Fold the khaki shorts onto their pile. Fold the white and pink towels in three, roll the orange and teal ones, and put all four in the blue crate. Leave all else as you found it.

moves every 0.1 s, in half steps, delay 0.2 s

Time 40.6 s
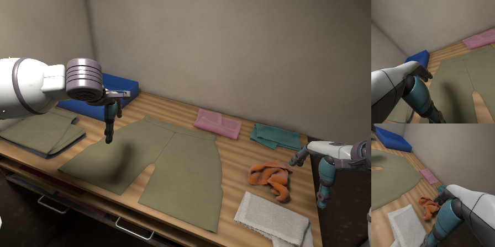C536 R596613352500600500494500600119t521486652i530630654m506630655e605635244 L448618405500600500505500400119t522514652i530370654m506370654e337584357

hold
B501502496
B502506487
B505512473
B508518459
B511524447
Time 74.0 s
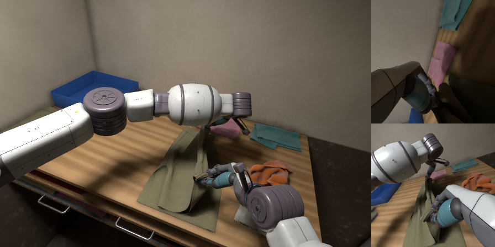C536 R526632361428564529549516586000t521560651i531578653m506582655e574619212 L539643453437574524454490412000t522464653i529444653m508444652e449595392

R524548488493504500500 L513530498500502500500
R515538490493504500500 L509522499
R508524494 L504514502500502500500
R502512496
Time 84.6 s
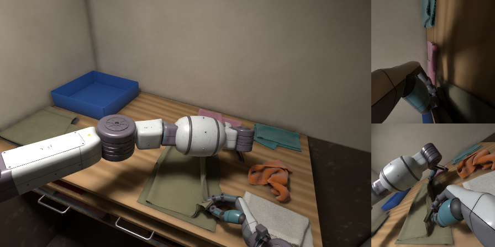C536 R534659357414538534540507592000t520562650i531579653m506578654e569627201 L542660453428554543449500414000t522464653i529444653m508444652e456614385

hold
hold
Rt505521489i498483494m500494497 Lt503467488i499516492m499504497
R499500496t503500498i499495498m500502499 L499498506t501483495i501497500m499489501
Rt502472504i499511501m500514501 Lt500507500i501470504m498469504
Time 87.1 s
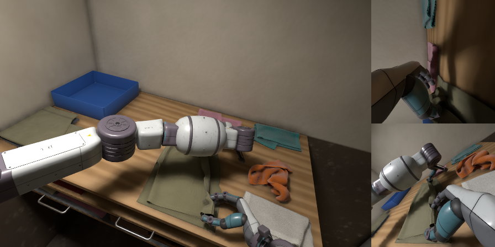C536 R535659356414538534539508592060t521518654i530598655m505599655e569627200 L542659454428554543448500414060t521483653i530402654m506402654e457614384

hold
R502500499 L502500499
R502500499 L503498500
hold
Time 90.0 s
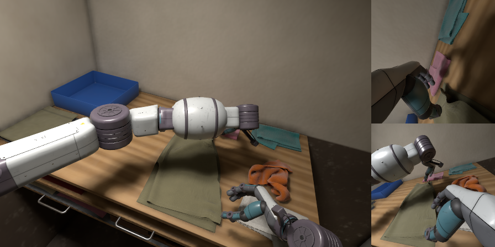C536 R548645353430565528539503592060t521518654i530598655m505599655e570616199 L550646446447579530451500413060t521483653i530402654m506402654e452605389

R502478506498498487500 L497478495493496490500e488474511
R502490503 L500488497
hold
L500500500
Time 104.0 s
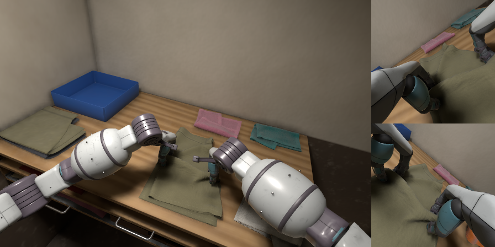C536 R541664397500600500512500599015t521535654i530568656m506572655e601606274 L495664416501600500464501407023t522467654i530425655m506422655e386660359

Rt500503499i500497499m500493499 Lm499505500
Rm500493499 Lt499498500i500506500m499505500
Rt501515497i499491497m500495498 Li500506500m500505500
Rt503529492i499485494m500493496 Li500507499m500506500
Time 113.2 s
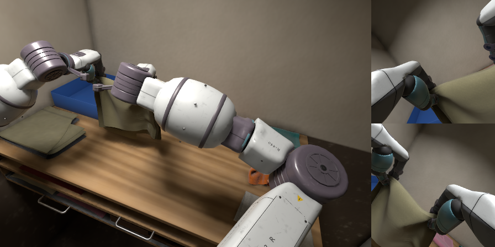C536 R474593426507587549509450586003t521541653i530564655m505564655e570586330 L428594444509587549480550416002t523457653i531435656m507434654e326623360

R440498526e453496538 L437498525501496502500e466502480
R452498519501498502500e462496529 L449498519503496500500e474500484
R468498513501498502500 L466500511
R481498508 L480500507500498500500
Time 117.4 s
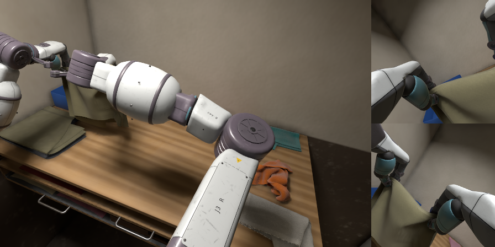C536 R437594442502587550506450586003t521541653i530564655m505564655e540583352 L391594460504587549486549414002t523457653i531435656m507434654e336648357

R436502531 L433502530501496502500
R437500532502496499500e445498522 L436498531501494502500
R436498531503496500500e445494519 L438498529
R438496529501496502500e442496519 L438498529501496502500
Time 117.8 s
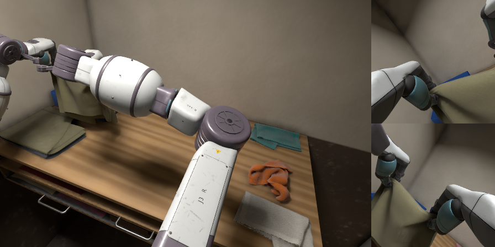C536 R424593448500587550504450587003t521541653i530564655m505564655e528583358 L378594466501587550489549414002t523457653i531435656m507434654e331646355

R438498529501496502500e439498518 L435498529503496500500
R437498532e438498517 L436498531503494500500
R439498531503496500500e440502516 L438498529
R442496529e446500511 L441498527501496502500
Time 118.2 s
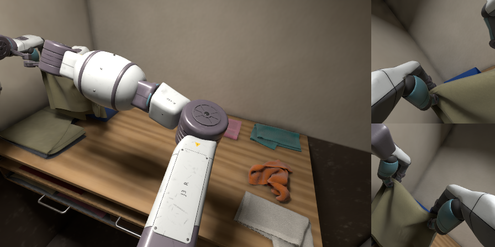C536 R411593455498587549502451587003t521541653i530564655m505564655e515582362 L364594473499587550491549413002t523457653i531435656m507434654e327644355

R449502524501496502500e446500511 L446502524501496502500
R456498521 L456496521501496502500
R467498516 L467498516
R479496512 L478496511503498500500
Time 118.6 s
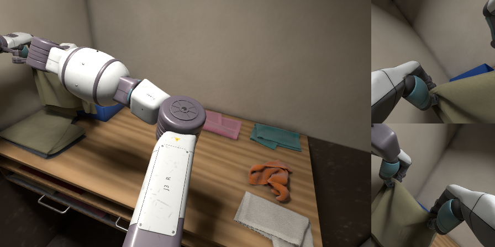C536 R396593462497587550500450587003t522541653i530564655m505564655e503582365 L350594479497587550494550413002t523457653i531435656m507434654e324641354

R487496506 L486500505
R497498502502498499500 L494500502501498502500
hold
R502498499 L500498500
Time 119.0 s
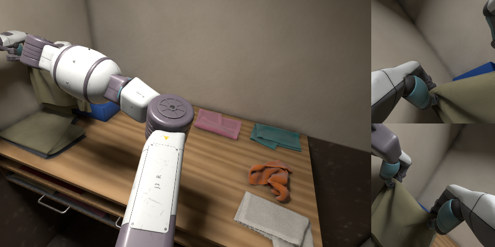C536 R391593464496587550500450587003t522541653i530564655m505564655e497582365 L344594482497586550495550414002t523457653i531435656m507434654e323640354

hold
hold
hold
hold
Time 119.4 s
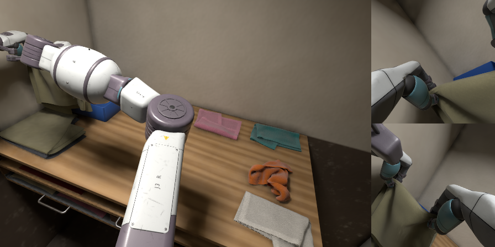C536 R391593465496586550499450586003t522541653i530564655m505564655e497582365 L344594482496586550495550414002t523457653i531435656m507434654e323640354

hold
hold
hold
hold
R503500505501500502500 L502500506
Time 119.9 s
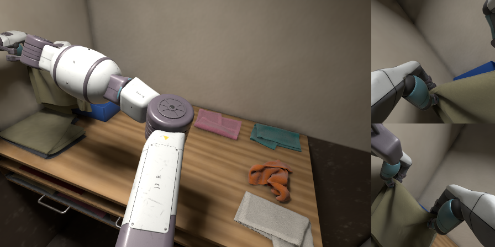C536 R391593464496586550499450586003t522541653i530564655m505564655e497582365 L344594482496586550495550414002t523457653i531435656m507434654e323640354

R505500511 L504500512503500500500
R512502524503502500500 L509502523504500499500
R516506533506502498500 L511506534507502500500
R518510536507504500500e503508500 L513510540507502500500
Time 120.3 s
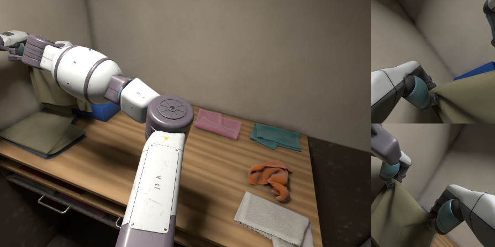C536 R391593466496586551500449586003t522541653i530564655m505564655e497583365 L345594484496586551495551414002t523457653i531435656m507434655e324640355

R518512536507504500500e501508502 L515512538507502500500
R515512528507502500500e501508502 L511512529507500500500
R511518519504502499500e504510502 L507520520506500501500
R506520508 L501520509
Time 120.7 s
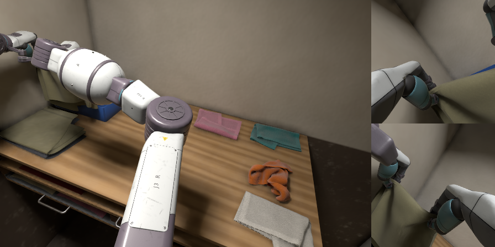C536 R395595474498584555502445584003t522541653i530564655m505564655e496584366 L348595492497584555494554416002t523457653i531435656m507434655e328639356

R502520499 L497522500
R500530490 L493528490
R498536487 L492534486
R496542483 L491540484
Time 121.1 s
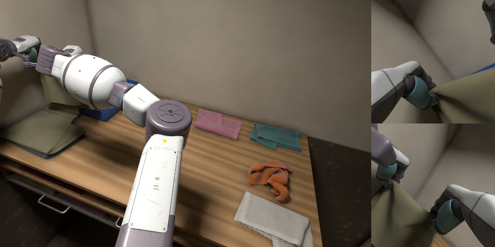C536 R395600475498583556502444583003t522541653i530564655m505564655e496587366 L348600494497583556494556417002t523457653i531435656m507434655e328642356

R494542482e510520500 L491542484
R495544479e510518500 L489544481
R495542479e506518501 L489542478
R494538477e506518501 L489538478
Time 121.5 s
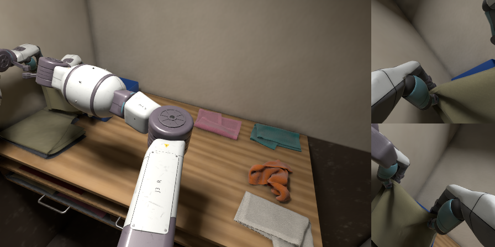C536 R394608472498583556502444583003t522541653i530564655m505564655e498591367 L347608490497583556494556417002t523457653i531435656m507434655e326649352

R494534477e507514500 L489534478
R494536477e507516500 L489536478
R495530479e503512500 L489528478
R493532476 L488530476
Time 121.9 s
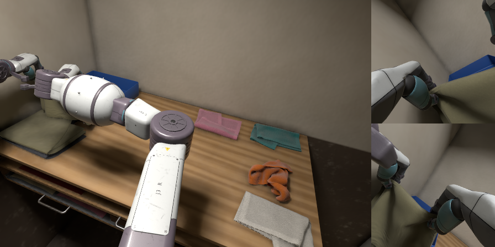C536 R392616467498583556502444583003t522541653i530564655m505564655e499595367 L345617486497583556494556417002t523457653i531435656m507434655e323656347

R492528474 L487528475
R490530473 L488530472
R492528471 L486528470
R491528470 L485526469
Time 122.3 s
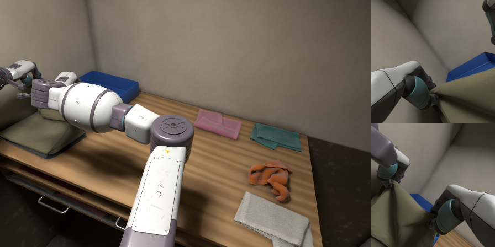C536 R390622462498583556502444583003t522541653i530564655m505564655e499598367 L343622481497583556494556417002t523457653i531435656m507434655e319661341

R490526468e498508501 L485526469
R489526466e498506501 L484524467
R489524466e500508500 L484524467
R488520469e496508501 L485520469
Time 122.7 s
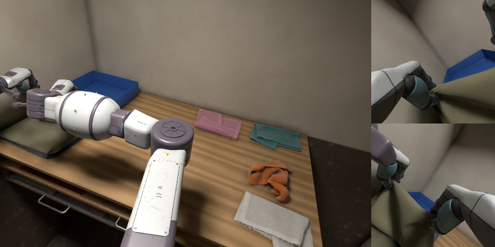C536 R388628456498583556502444583003t522541653i530564655m505564655e499602367 L341628474497583556494556417002t523457653i531435656m507434655e316666335

R490516473e496506501 L488516472
R492514479 L491512480
R495508486 L494508487
hold
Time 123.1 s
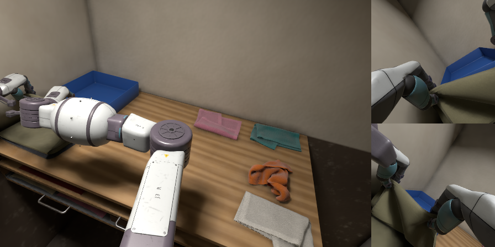C536 R386631451498583556502444583003t522541653i530564655m505564655e499603367 L339632469497583556494556418002t523457653i531435656m507434655e312670329

hold
hold
hold
R500502497 L495502496
R500506493 L494506492
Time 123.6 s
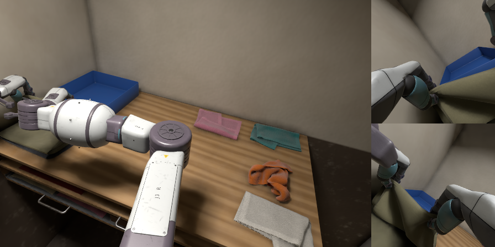C536 R385633449498583556502444583003t522541653i530564655m505564655e498604367 L338633467497583556494556417002t523457653i531435656m507434655e311671327

R498512487 L494512487
R494518482 L492516481
R491522477 L488520476
R490524473 L486524473
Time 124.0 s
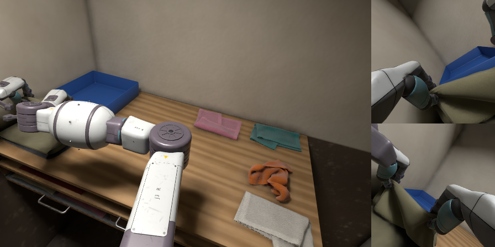C536 R385634447498583556502444583003t522541653i530564655m505564655e498605367 L337635465497583556494556417002t523457653i531435656m507434655e310672326

R489526471e496508501 L488526472
R489526471e491508501 L488524472
R489524471e493510500 L485522472e479510463
R489522471e493512500 L486522470
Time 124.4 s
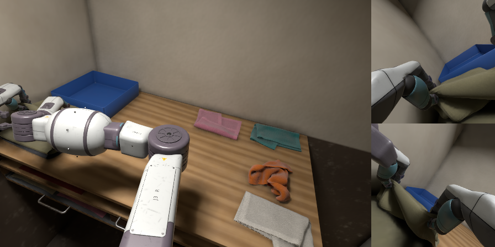C536 R382639442498583556502444583003t522541653i530564655m505564655e497607367 L335640460497583556494556417002t523457653i531435656m507434655e308675319

R488522469e493510500 L486522470
R488522469 L486524470
R489520471 L485522469
R488522469 L485520469
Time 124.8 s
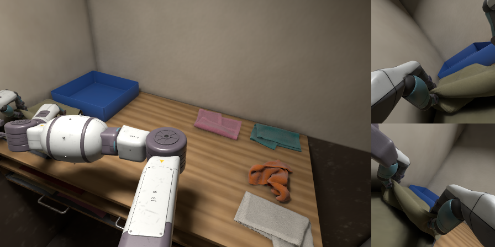C536 R380644436498583556502444583003t522541653i530564655m505564655e496610367 L333644454497583556494556417002t523457653i531435656m507434655e304678312

R488520469 L485520469
R488518469e488508501 L485520469
R488518469e488504501 L485520469
R487518468e490510500 L485518469
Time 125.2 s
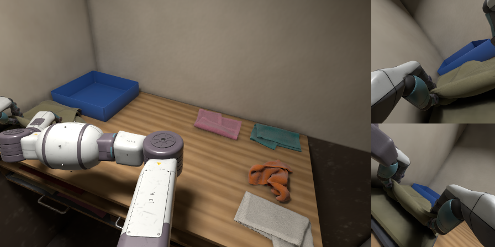C536 R378648430498583556502444583003t522541653i530564655m505564655e494613367 L331648448497583556494556418002t523457653i531435656m507434655e301680305

R488516469e490510500 L486516470
R490514473e490508500 L489514474
R494510482e493504500 L492510481
R497506490 L495506489
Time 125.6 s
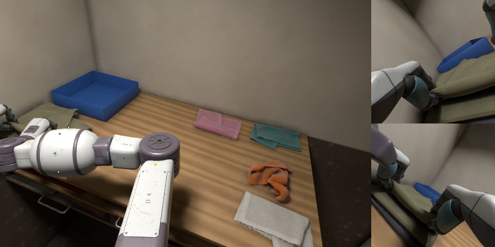C536 R375652424498583556502444583003t522541653i530564655m505564655e492615367 L328652442497583556494556417002t523457653i531435656m507434655e298682297

R499502496 L497504495
hold
hold
Rt503532487i499478490m501492495 L499502498t503468487i497522490m499508495
R500498497t501509496i500501498m501510499 L499500496t500491496i498500498m498491499
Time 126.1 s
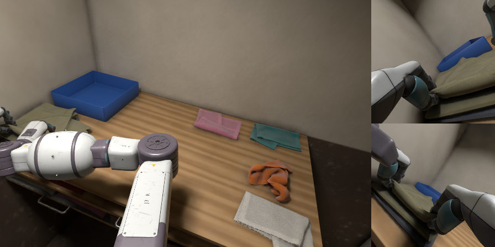C536 R374653421498583556502444583003t522541653i530564655m505564655e491616367 L327653439497583556494556417002t523457653i531435656m507434655e297683294

Rt500484500i500527500m501527501 Lt499519500i499474500m499478500
Rt500473500i500532500m501531501 Lt499529501i499469500m500474500
R499498498t500468501i500529499m501524500 L500498497t499532500i499470499m501477500
R499498498t500482500i500517499m500515499 L502498496t500517500i499482499m500483500
R499500498t499490500i500506499m500506499 Lt500512499i500493499m500491500
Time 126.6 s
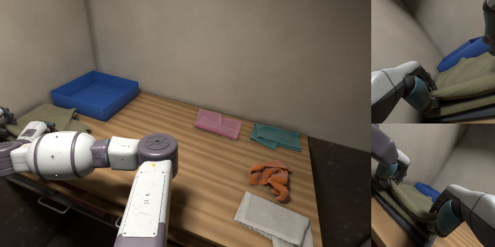C536 R374653421498583556502444583034t522531653i530585656m506587656e491616367 L327653439497583556494556417034t522470653i530416656m506415655e297683294

Rt499494500 L503504498m500496500
R498502501t499494500 Lt500506500
R499502498 L503500498t500502500
L500498497t500498500
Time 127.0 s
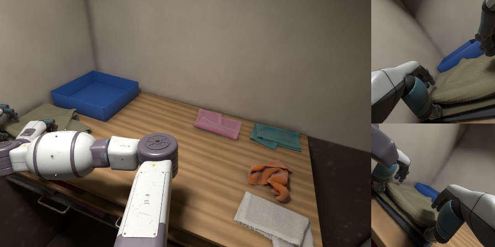C536 R374652420498583556502444583064t522516653i530601655m506600654e490615367 L327652438497583556494556417067t521486653i530399655m506399654e297683293

R499500498 L500498497t500496500
R499500498 L500500497
R499500498t500498500 L502498499
R499500498t500499500 L500498497
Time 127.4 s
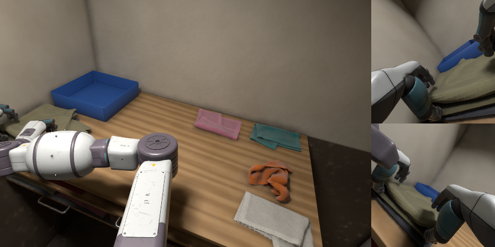C536 R374652420498583556502444583067t521514653i530601655m506600654e490615367 L327652437497583556494556417067t521487653i530399655m506399654e297683293

R499500498 L502498496
R498498497t500501500
L502498499
Rt500502500
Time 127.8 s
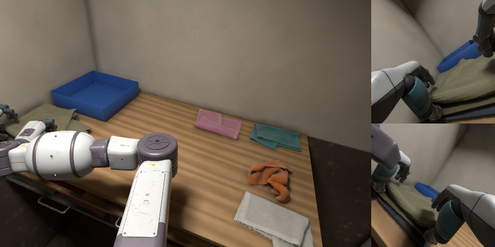C536 R374652420498583556502444583068t521512653i530601655m506600654e490615367 L328652437497583556494556417066t521485653i530399655m506399654e297683293

Rt500502500
Rt500502500
hold
L499500498
R499492496 L499494496
R499484491 L499484491497500500500
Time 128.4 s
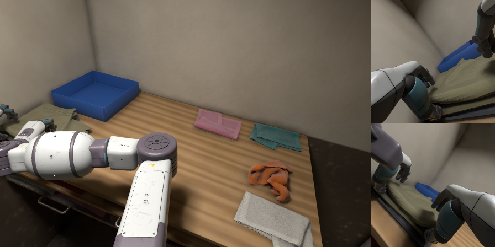C536 R374652419498583556502444583066t521515653i530601655m506600654e490615367 L328652437497583556494556417066t521485653i530399655m506399654e297683293

R498470484497500500500e501480502 L501468484496500501500
R501458480494500499500e501474502 L502456479496500501500
R507452483493500500500e506476501 L506454481494500499500
R515456487493500500500e513474501 L514456488493500500500
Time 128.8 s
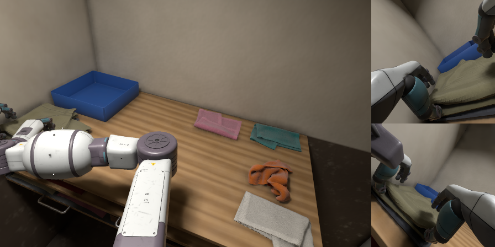C536 R373650418498583556502444583065t521515653i530601655m506600654e490614367 L328650435497583555494555417066t521485653i530399655m506399654e295681293

R523460491493500500500 L521458492493502500500
R531460492493502500500 L526460492493502500500
R538460488 L527462490494504499500
R543462484496500501500 L532464490494504499500
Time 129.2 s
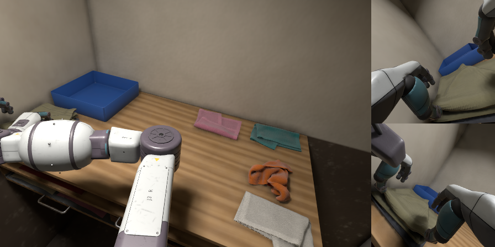C536 R376639414498586551502449586065t521515653i530601655m506600654e493608368 L330639432497586551493551414066t521485653i530399655m506399654e293675298

R550466484493500500500e551480493 L535466487494504499500
R559470483493502500500e550480491 L540468487494506499500
R565472481494502499500e561484489 L544472486494506499500
R569476480494502499500e564490487 L547476486494508499500
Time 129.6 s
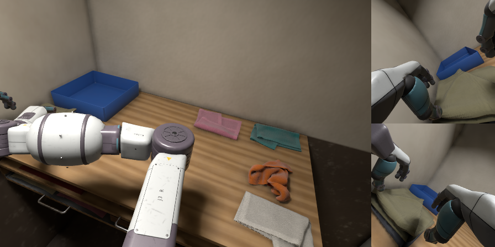C536 R385632411497588548503452588065t521515653i530601655m506600654e501605367 L337632429499588548492548413066t521485653i530399655m506399654e293671304

R579478481494502499500e571490482 L551478486494508499500
R584484480496504501500e575496478 L554484486494508499500
R582488481e576498476 L551486486496508498500
R573494482497502500500e566498475 L547492486496508498500
